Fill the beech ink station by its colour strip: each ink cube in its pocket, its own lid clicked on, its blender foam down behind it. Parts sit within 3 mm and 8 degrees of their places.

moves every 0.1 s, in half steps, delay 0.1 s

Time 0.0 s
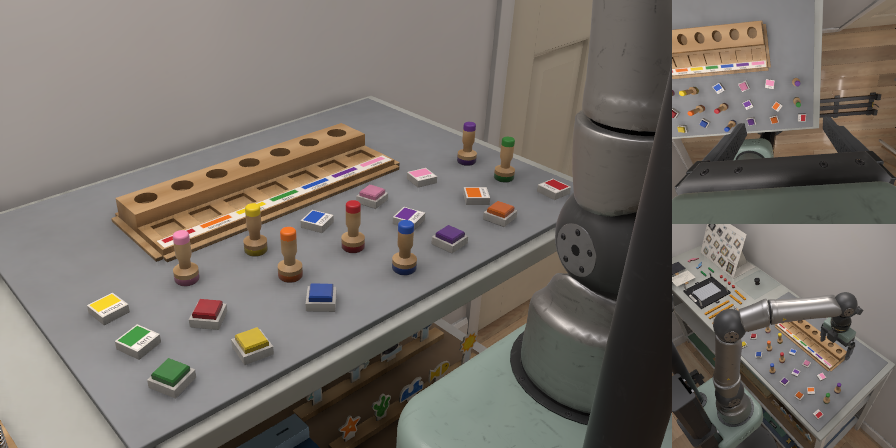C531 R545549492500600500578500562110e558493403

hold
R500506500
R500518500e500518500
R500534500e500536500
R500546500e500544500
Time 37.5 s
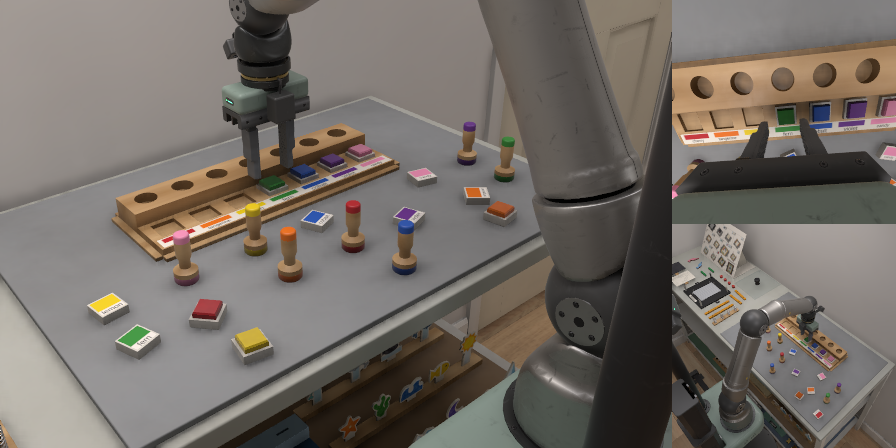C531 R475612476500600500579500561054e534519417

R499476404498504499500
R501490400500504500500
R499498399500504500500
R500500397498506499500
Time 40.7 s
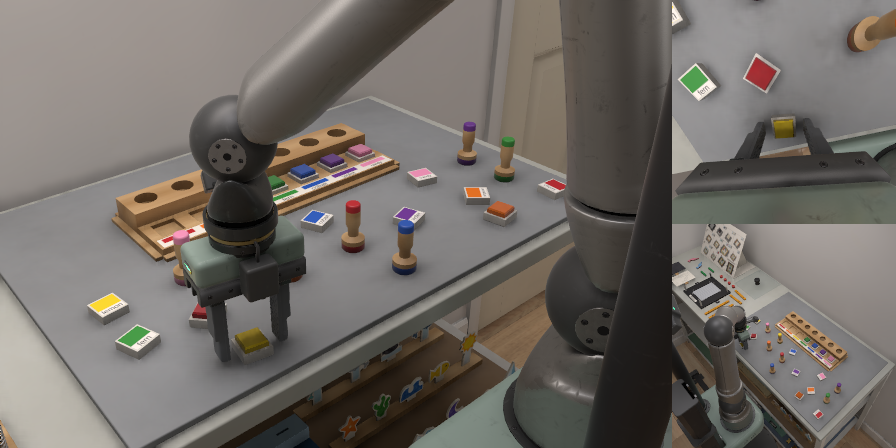C531 R475623394500600500587500549053e547511391

hold
hold
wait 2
R500486500
R499470504500498500500
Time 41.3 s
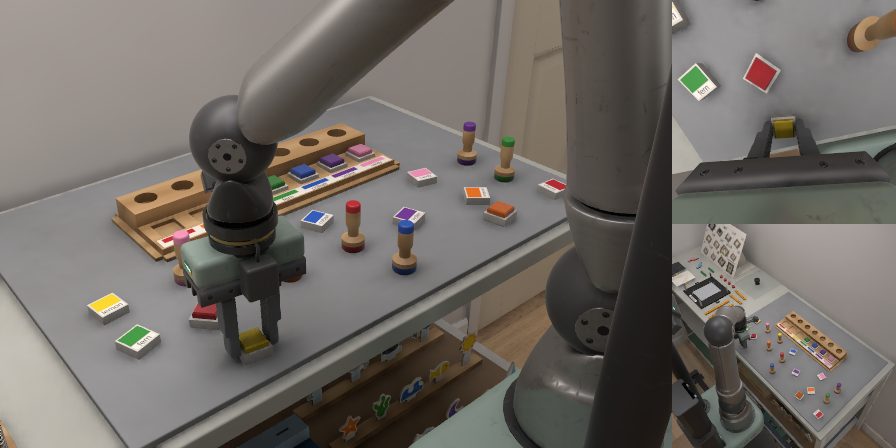C531 R475623394500600500587500549032e547511391

R499452515500496500500
R497442531501496498500
R492440557500496500500
R487448581500494500500
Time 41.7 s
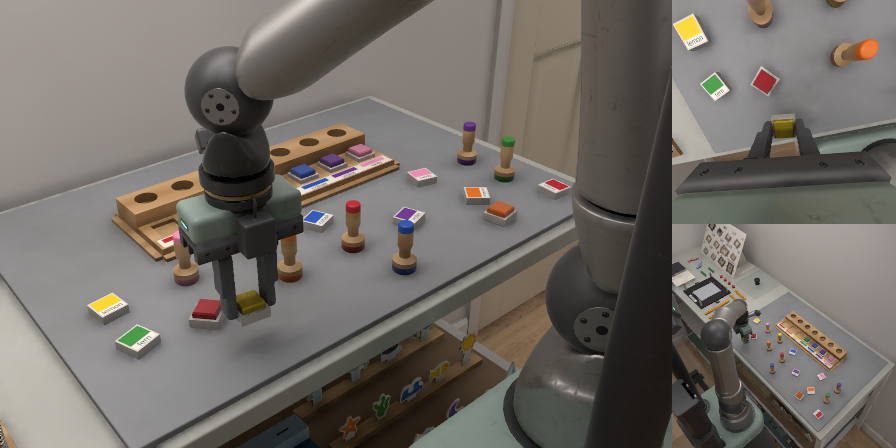C531 R474612399500600500586500551032e552510389

R485464597
R485478603501496498500
R486490606500496500500
R485496605500496500500
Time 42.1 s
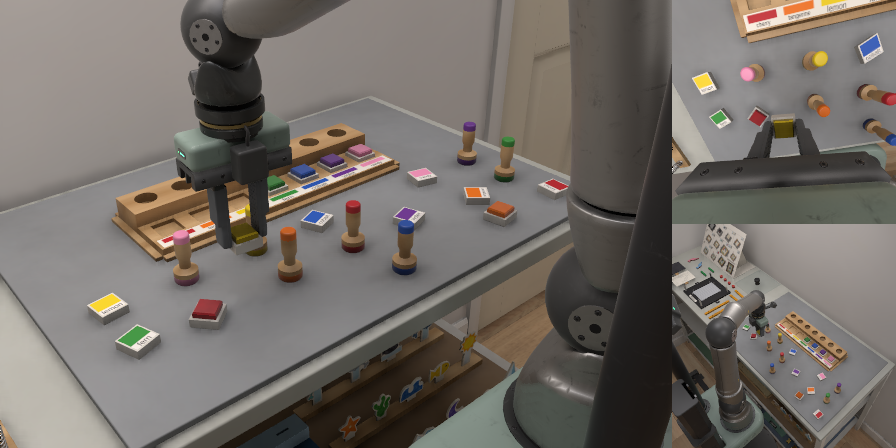C531 R471605421500600500584500554032e550510392

R484498607502494501500
R483500609502494501500
R486500608502496501500
R486504606500496500500
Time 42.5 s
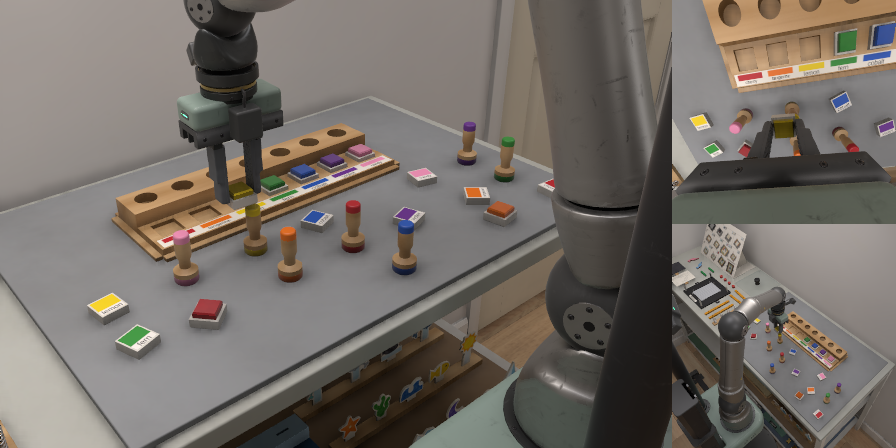C531 R468604444500600500582500557032e542513401

R485512603500496500500
R485522599502496501500
R490538573502496501500
R494550545502496501500
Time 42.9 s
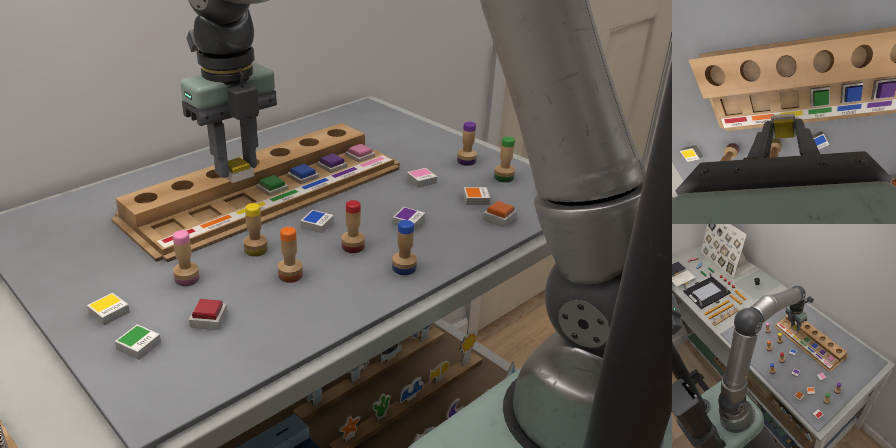C531 R465608466500600500580500560032e533518413

R497546520502496501500
R500536506500496500500
R500522500
R498512499
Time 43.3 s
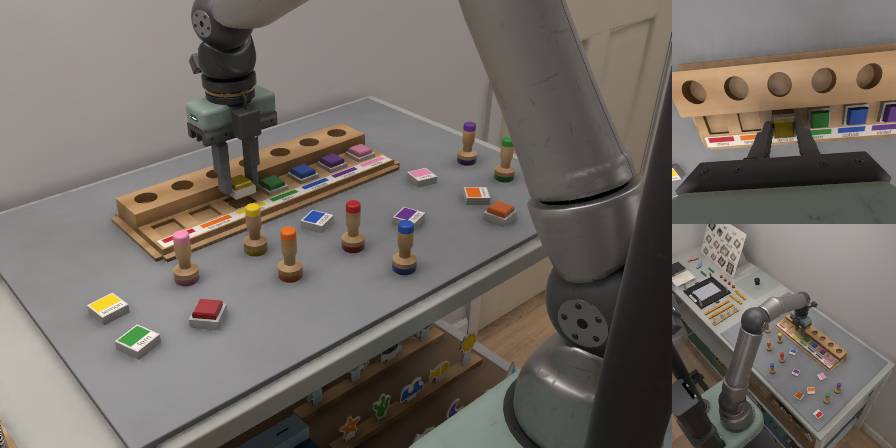C531 R464617471500600500578500562032e529521419

hold
R500502500
hold
hold
R500506500
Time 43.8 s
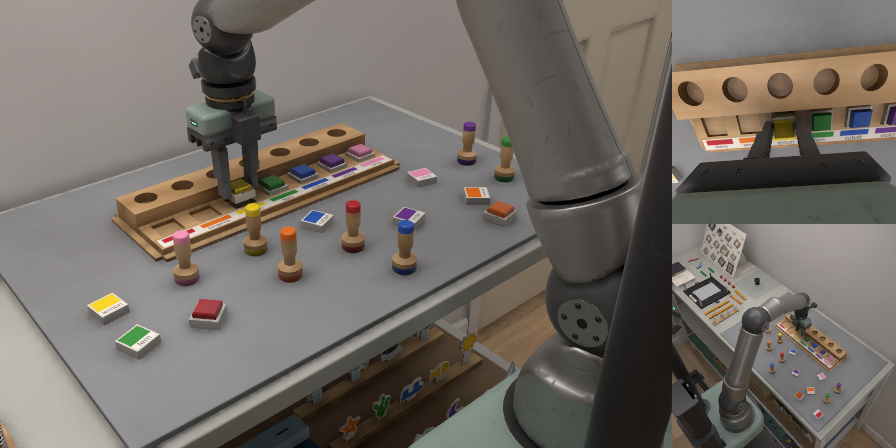C531 R464618471500600500578500562032e528522419

R500510500
R500512500
R500510500
R500510500
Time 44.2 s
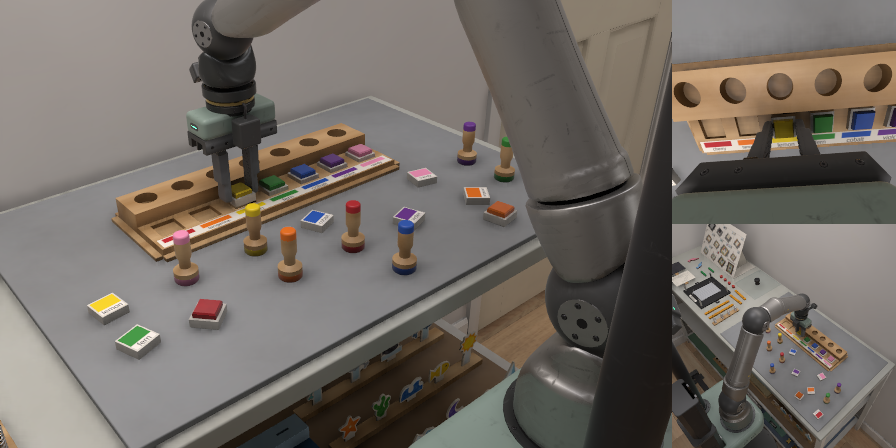C531 R464620471500600500578500562032e528522420

R500508500
hold
hold
R500502500500500500511
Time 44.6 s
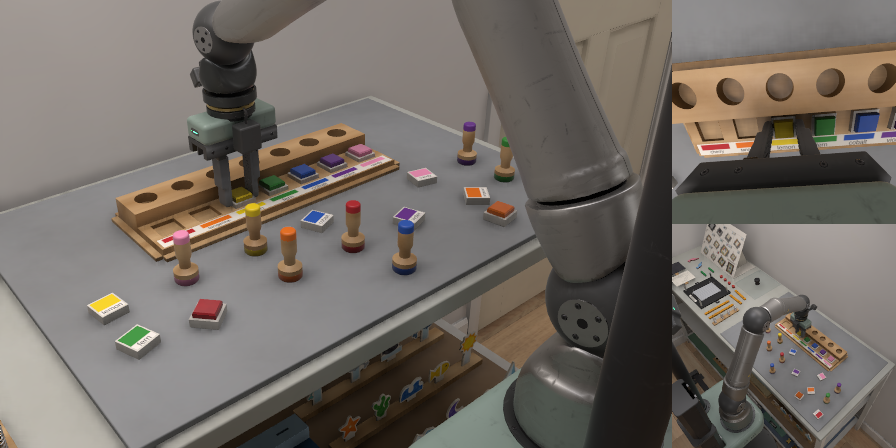C531 R464621471500600500578500562032e527522420

hold
hold
hold
R500492500
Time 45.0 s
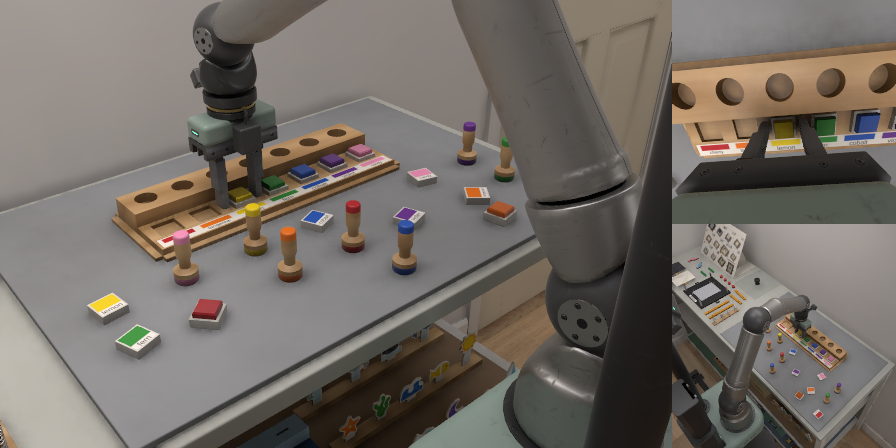C531 R464622471500600500578500562043e527522420

R500480500
R509466499
R527458497500498500500
R553462494500496500511
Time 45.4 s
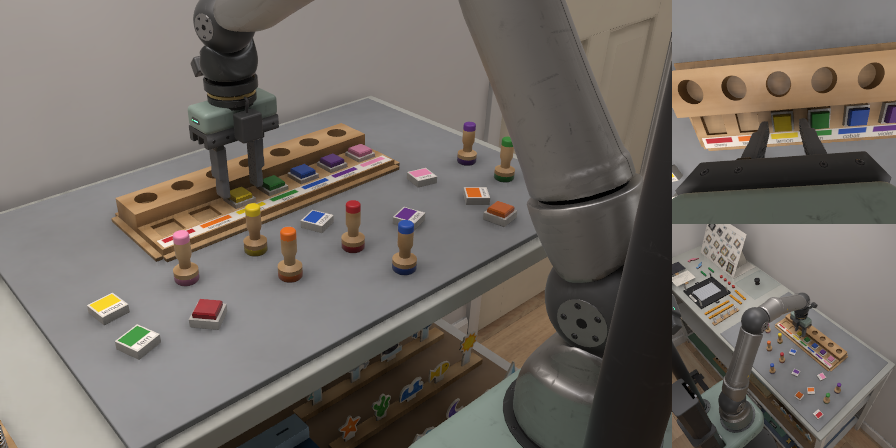C531 R466616470500600500578500562043e529521419

R580474491500496500500
R598488489500496500500
R600494488500496500500
R600498488498494499500
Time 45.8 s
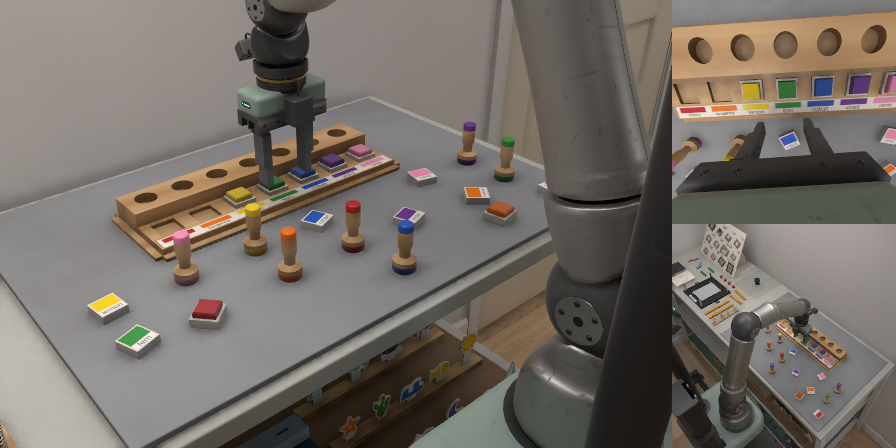C531 R484612468499600500576500565054e540515412

R600500490499494497500
R600500490501496498500
R600500488500496500500
R600500488500496500500
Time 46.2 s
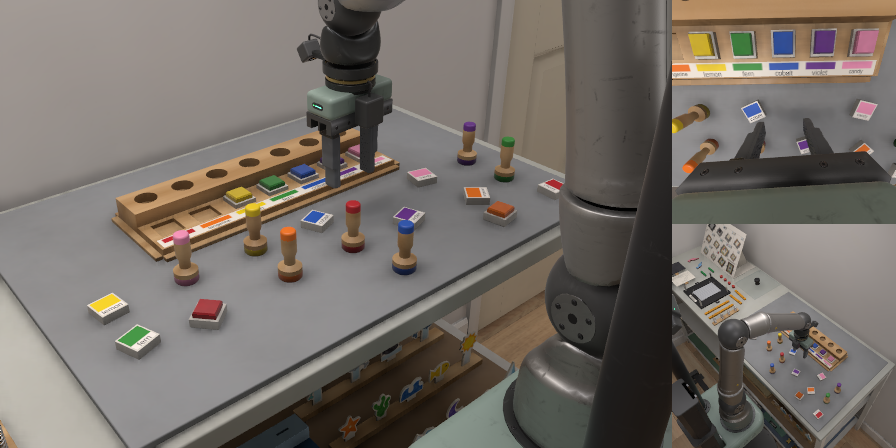C531 R506611466500600500573500568054e552511402

R598500489501494498500
R600500488499494497500
R602500489498496499500
R600502490500496500500
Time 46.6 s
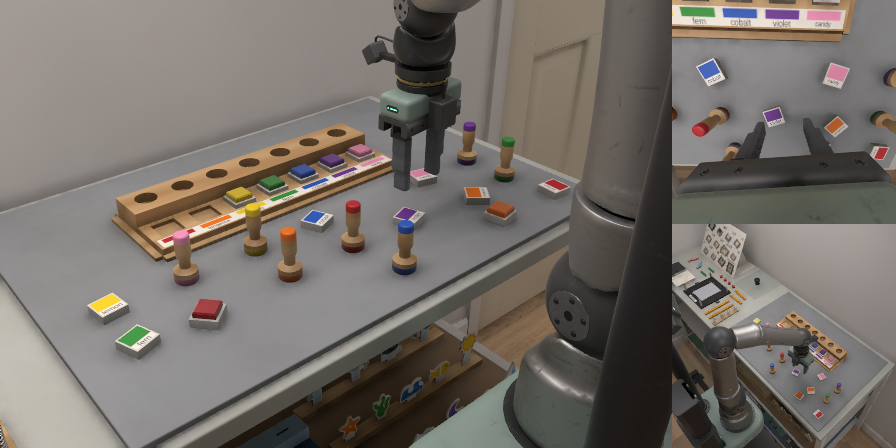C531 R528612463500600500571500571054e561510392

R600504488501496498500
R591506489501496498500
R577510492498494499500
R553516496
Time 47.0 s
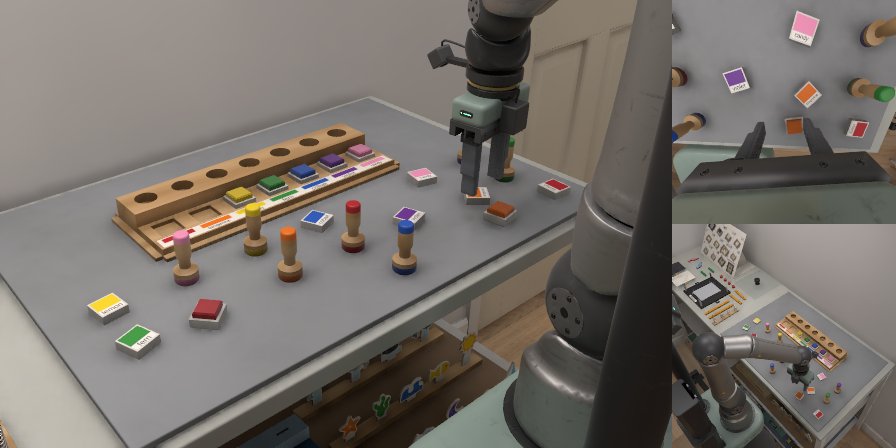C531 R549613461499600500568500573054e566510384

R524522498501496498500
R507522498
R503516499
R500508500
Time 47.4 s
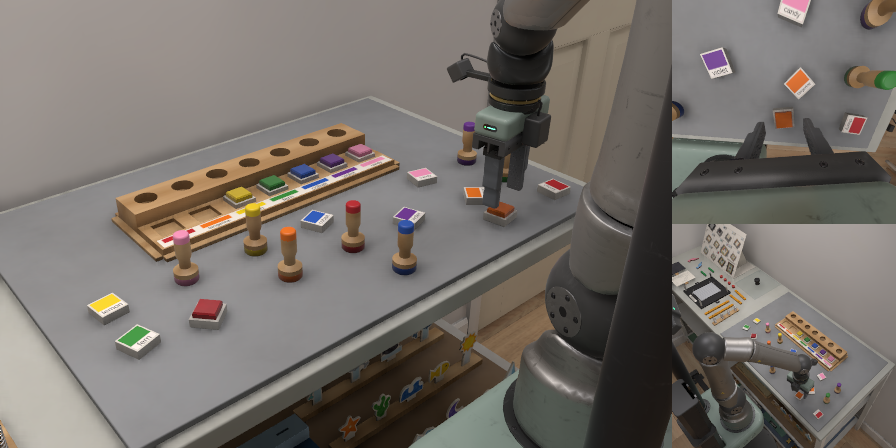C531 R554617460500600500566500575054e566509385

hold
hold
hold
R499514502500498500500
R497526501
